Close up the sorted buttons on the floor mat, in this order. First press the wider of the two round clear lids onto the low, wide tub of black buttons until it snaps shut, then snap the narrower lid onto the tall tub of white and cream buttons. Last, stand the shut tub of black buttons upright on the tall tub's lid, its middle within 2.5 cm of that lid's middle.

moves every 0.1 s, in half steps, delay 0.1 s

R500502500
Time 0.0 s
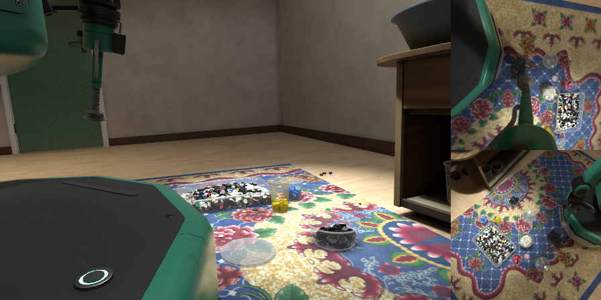C510 R436507395477597510471483594040e442377342

R506504502500506500500
R516510506498512498500
R528516510496522496500
R536518514496530494500
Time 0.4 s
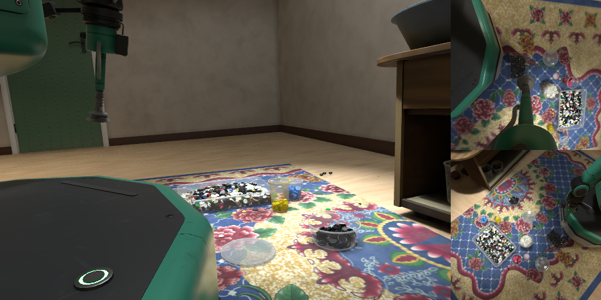C510 R439508396479597511476485596040e442377343

R542520514496534494500
R544522514498534494500
R544522514498536494500
R542522514498536494500
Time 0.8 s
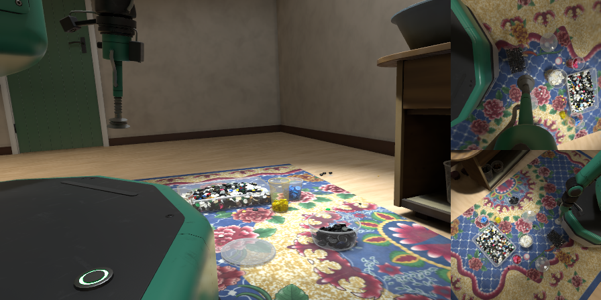C510 R447512399486598512500488599040e445379347

R544522512498536494500
R544522510500536494500
R544522510502536496500
R544522510502534496500
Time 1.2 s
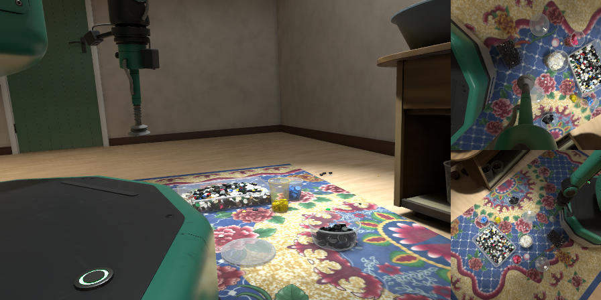C510 R456516402493599514526488596040e448382351

R544524508500534496500
R544522510502536496500
R544522508502536496500
R544522506504536498500
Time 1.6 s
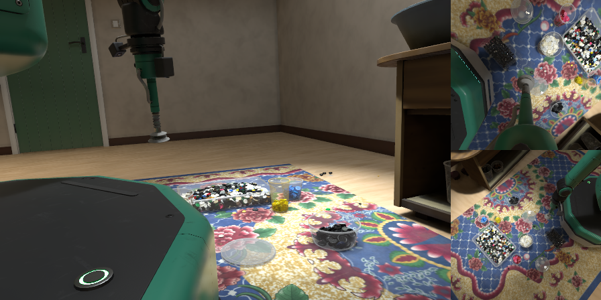C510 R467521404500599516553487584040e452386356

R544522504504536498500
R544524502504536498500
R542524498504536498500
R540526490504536500500
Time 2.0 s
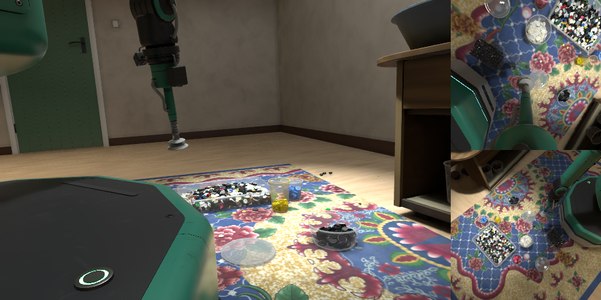C510 R475526405505598517571484569040e456388358

R544528490506534498500
R554530498508534494500
R556530504510530492500
R552528508510524492500
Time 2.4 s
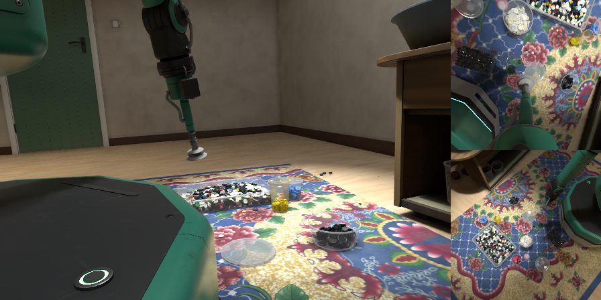C510 R485531404512597520585480548040e460392361

R550526508512522492500
R560536511514516490500
R574552513514506490500
R570558509512500490500
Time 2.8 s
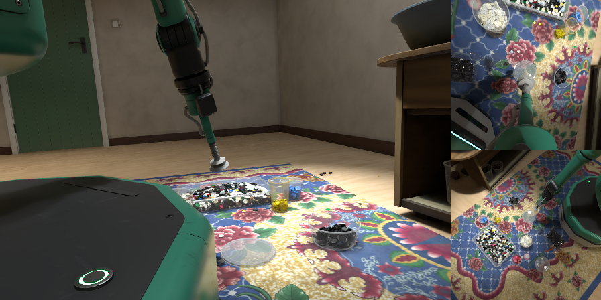C510 R499540407521594527589470535040e464407356

R552552506510498492500
R530534504
hold
R504502500502500498500
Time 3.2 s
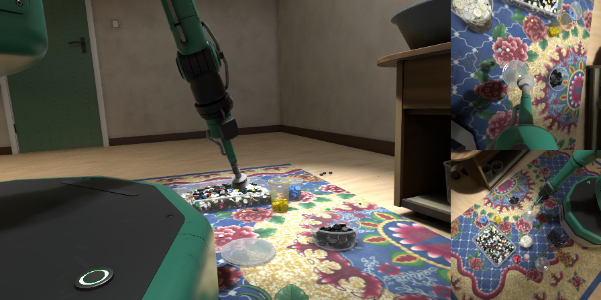C510 R506548408524592532588466534040e467416355

hold
hold
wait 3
R500504502
hold
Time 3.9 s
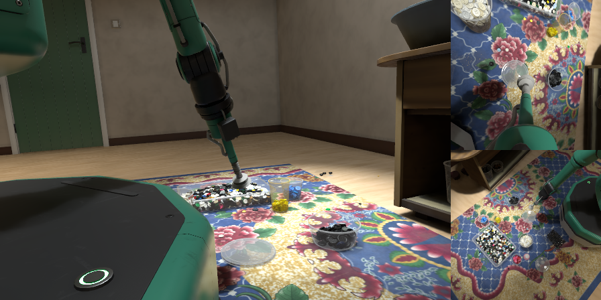C510 R507548408524592532587465534040e466417354

hold
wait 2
R500512500e500506500
R500526500e500520500
R498542498e500534500
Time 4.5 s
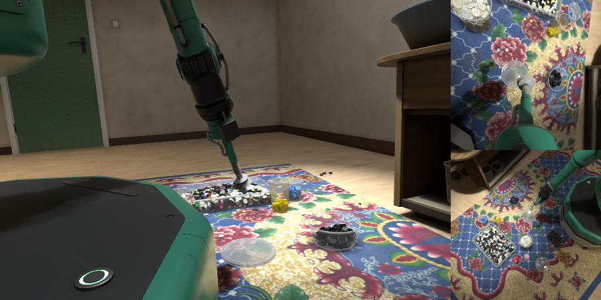C510 R507549408524591532587465534040e466418354

R500550500e500546498
R500556500e500552498
R500552500e500548498
R498548500e500542498
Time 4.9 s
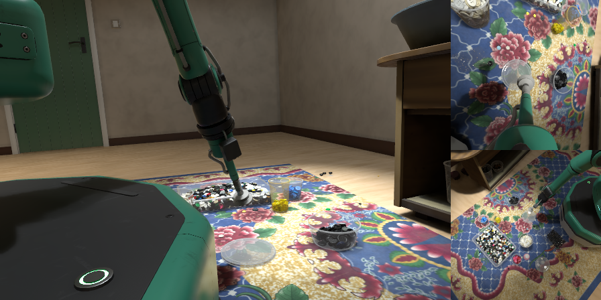C510 R507559408524592532587465534040e466428354

R500546500e500542498
R500546500e500542500
R500544498e500538500
R500538500e500534500
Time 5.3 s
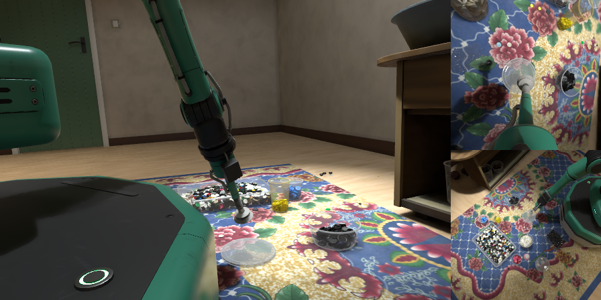C510 R506570408524592532587465534040e466440354

R500528500e498524498
hold
hold
hold
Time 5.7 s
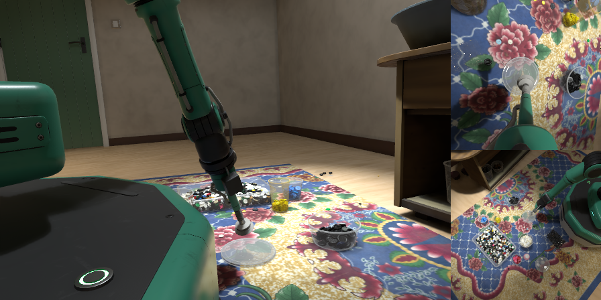C510 R506574408524592532587465534040e466444353

hold
hold
R500516502496500504460
R500530504494500506500
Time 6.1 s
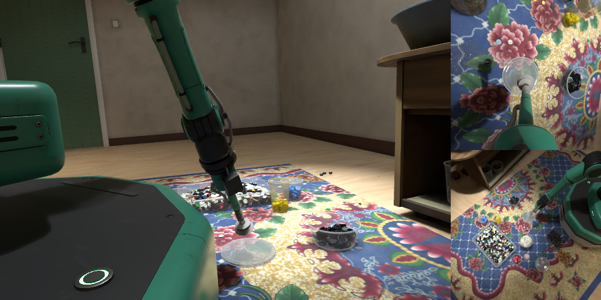C510 R507575408523592531588466534040e467443355

R500536504492500506500
R502534504492498506500
R502534504490498508500
R502534504492500508500
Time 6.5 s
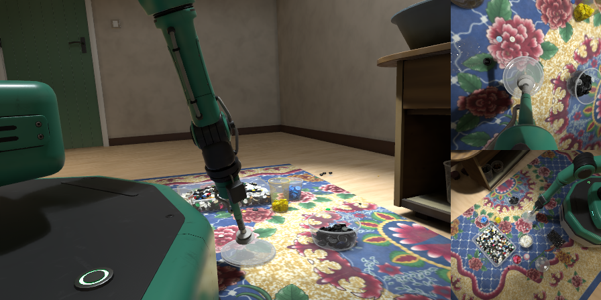C510 R507582409518595525589473537000e474445365

R502528506494500506500
R502524506494500504500
R504522506
R504520506
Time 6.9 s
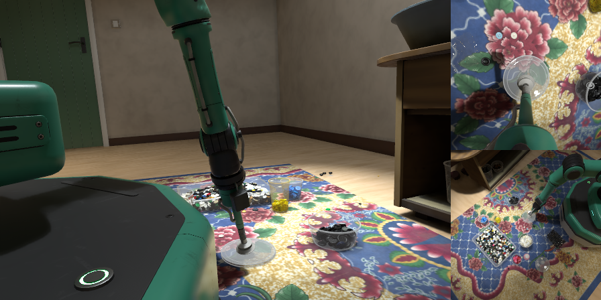C510 R507587409515597521590478538000e479447372

R506516506
R504512506
R502510504
hold
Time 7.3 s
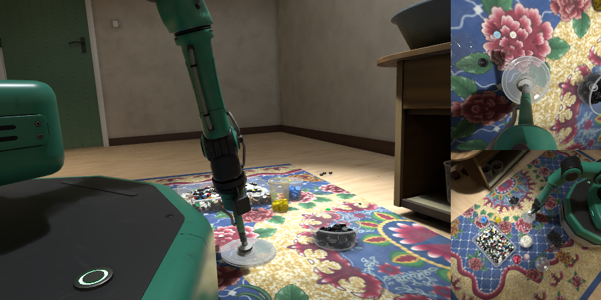C510 R507589410515597520590478538000e480450373

hold
R504496502
R504484504
R508476508
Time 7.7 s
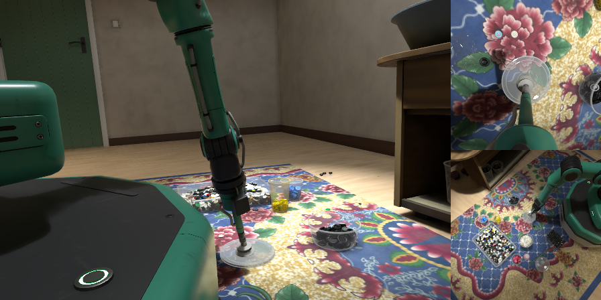C510 R506589409515597520590479538000e480449373

R506478506
R504482504
R500486500
R500488500
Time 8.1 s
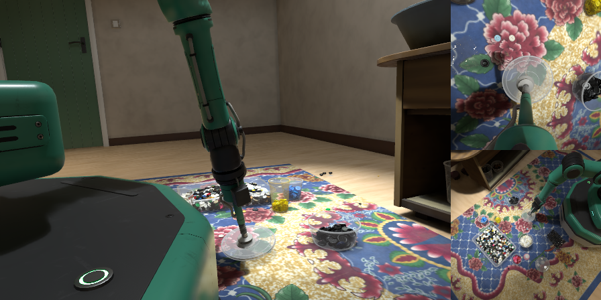C510 R507584410515597521590477538000e479445373

R500488498
R500488498
R500488500
R500488500
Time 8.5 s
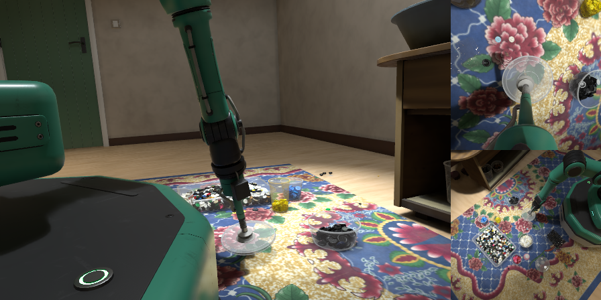C510 R507581410516597521590477538000e479442372

R500486500
R498486500
R500476500
R502442500
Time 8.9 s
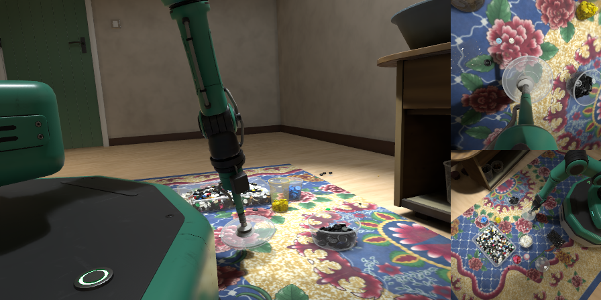C510 R507578410516596521590477538000e479439372

R512414502e484430466
R534408506498504504500
R550412504498508508500
R582420521500512506500
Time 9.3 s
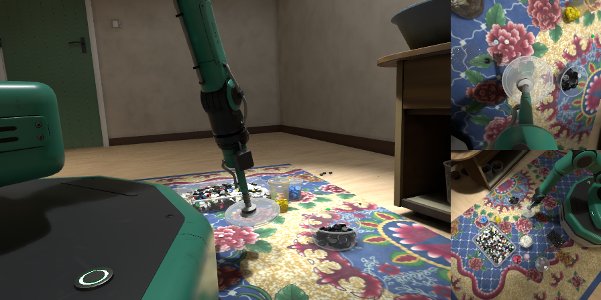C510 R512562411517596520591477535000e477430367

R598476515496514504500
R606496513498516502500
R608500513498516500500
R606504515498514500500
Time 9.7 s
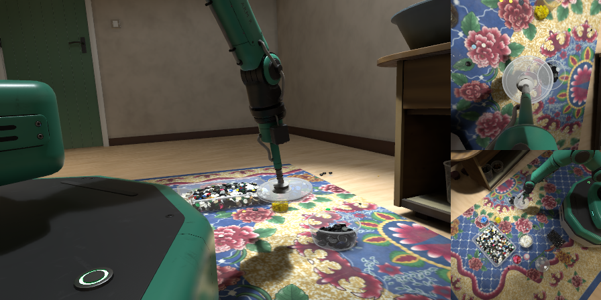C510 R536556414515598516595481525000e485434363

R604510515498512500500
R598526513498510502500
R588538513500508502500
R560546509500506500500
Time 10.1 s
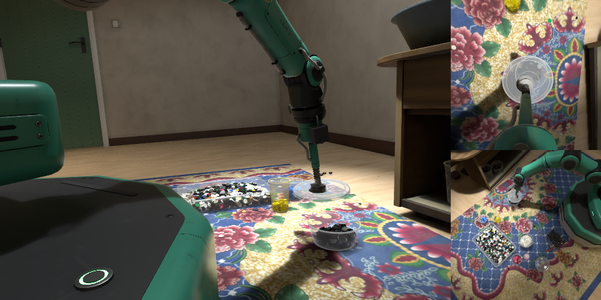C510 R554559416514598513597484518000e492447363

R536542506
R516526504
hold
hold
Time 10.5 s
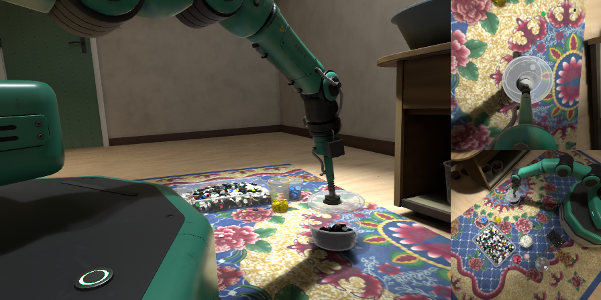C510 R560566417514598512597484517000e496463364

hold
R496520500
R494540500
R492550500
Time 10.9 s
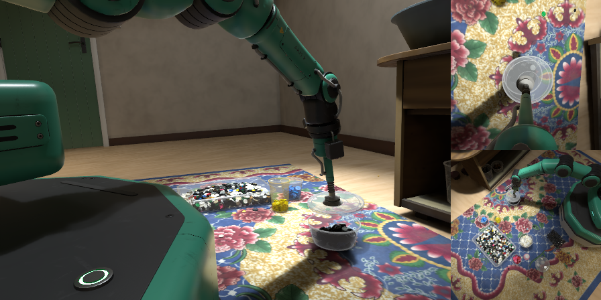C510 R560568417514598512597484517000e496463364

R496544502
R498534500
R500526500
R502520502
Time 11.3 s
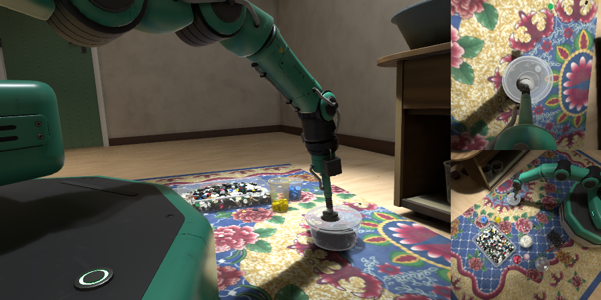C510 R559576417515598512597483517000e496470364

R502520502
R500520500
R500526498
R498530498
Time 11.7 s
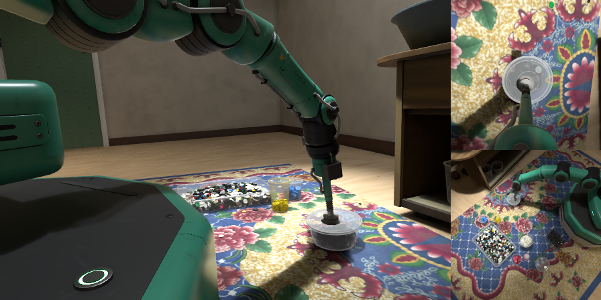C510 R559578418514598512597484517000e496473364

R498534498
R496532496
hold
hold
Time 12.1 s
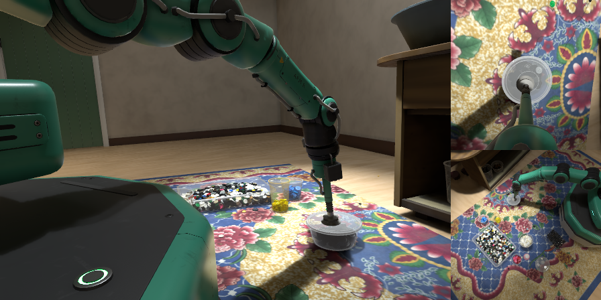C510 R559579418514598512597484517000e496475364

R496528496500500500530
hold
hold
R498524496
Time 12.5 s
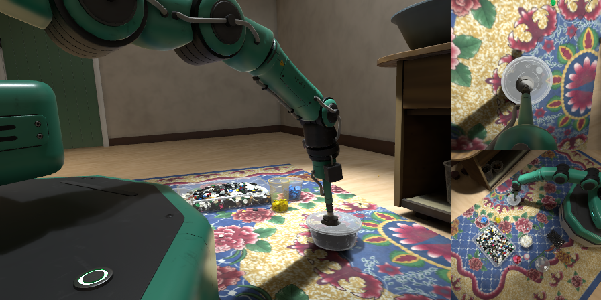C510 R559581417513598511597485517040e496477364

R500506498
R498492496504500498500
R496472496504500496500
R494436494506500492500
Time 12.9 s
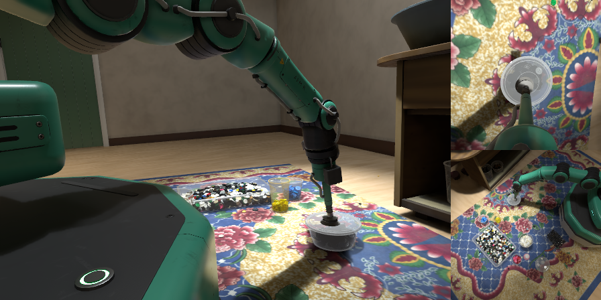C510 R559580417515598513597483516040e496475364

R490404494508500490500
R478390496510498490500
R456404498508496492500
R430428507506490492500
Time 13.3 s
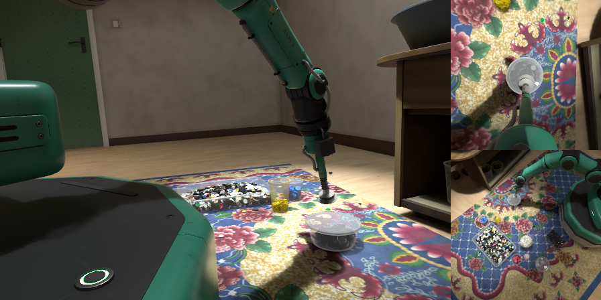C510 R555561416522596519596475516040e494449363

R406458513504486494500
R394484515502484498500
R392496519500482500500
R388502521500480500500
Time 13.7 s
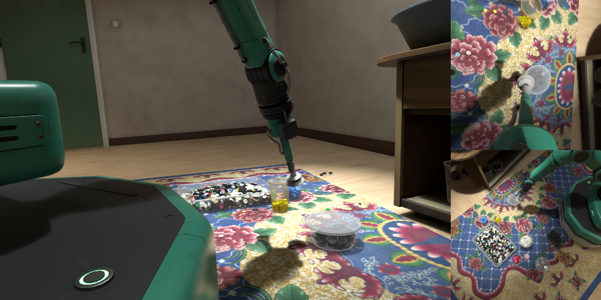C510 R535552419523594525592470525040e483431362

R388502521502480500500
R390502521502478500500
R390502521502478500500
R388502521502478500500
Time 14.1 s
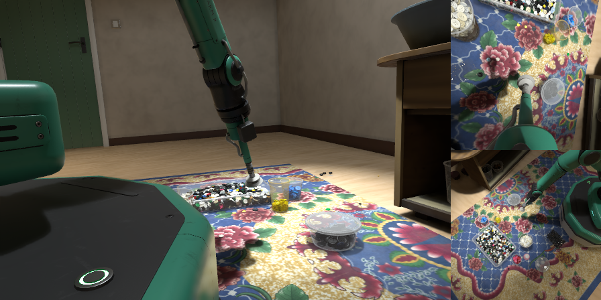C510 R509552424520593530586469540040e470423366

R388502521502476500500
R388502523502476500500
R386500523502476500500
R384500523502474500500
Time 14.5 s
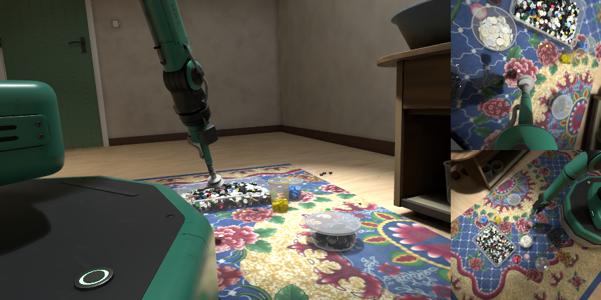C510 R488552428515593534579468552040e462421368

R384500525502474500500
R384500525504474500500
R384500523504474500500
R384500523502472502500
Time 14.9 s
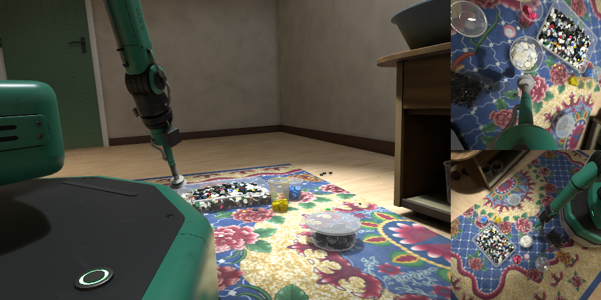C510 R462552433509592538566466567040e448419371

R384500523502472502500
R384500523504474502500
R382500523504474502500
R382502521502474502500
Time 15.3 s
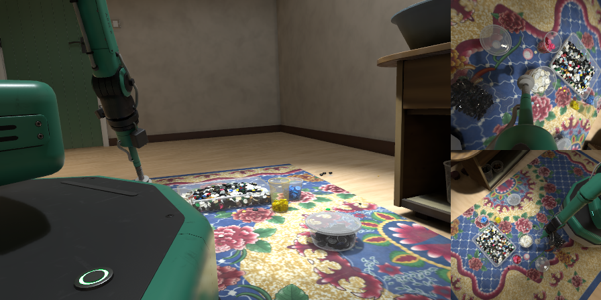C510 R441552437502591540553465577040e440419373

R384508519502474500500
R390524517504476502500
R398546515504480502500
R418572511502484502500
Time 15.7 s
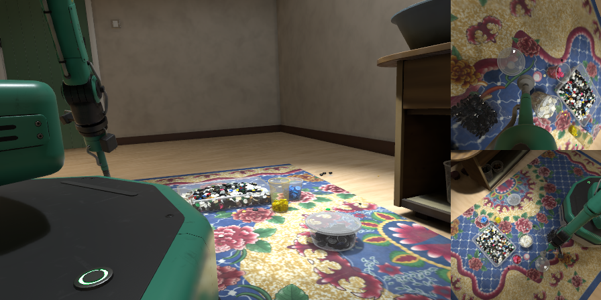C510 R416557442493591542537464585040e426425376

R440588507502488500500
R462582504502492500500
R478562504
R490532502500498502500
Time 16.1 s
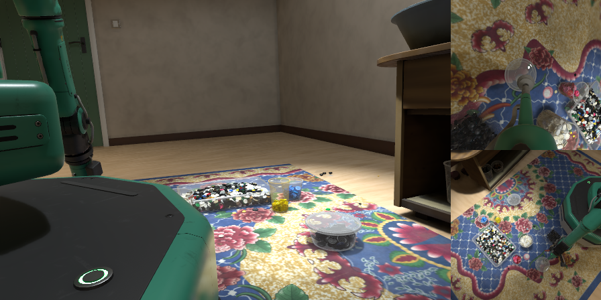C510 R406573444491591541532463587040e419439383

Re519548426
R500500500
Re519540422
R500502500
hold
